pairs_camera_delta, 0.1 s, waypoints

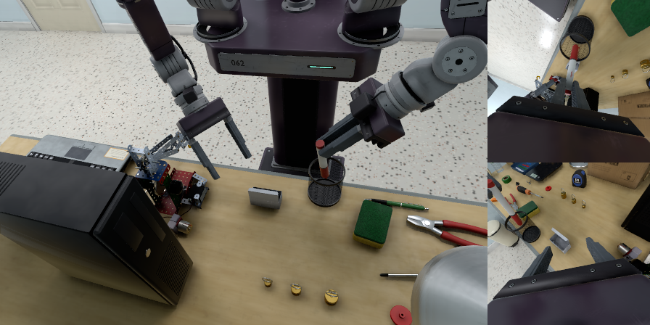R -30 3 735, 51 85 15, -79 53 -29, 80. L 165 -32 632, -55 46 69, 4 85 -53, 16. Camera 687, -13 -62 -77

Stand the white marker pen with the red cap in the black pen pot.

R: position x=+1 y=+0 z=+0 rotation rx=-0.4 ry=+0.6 rz=-0.4 | L: position x=+7 y=+33 z=+40 rotation rx=-0.3 ry=-0.1 rz=-0.5 grip=-16
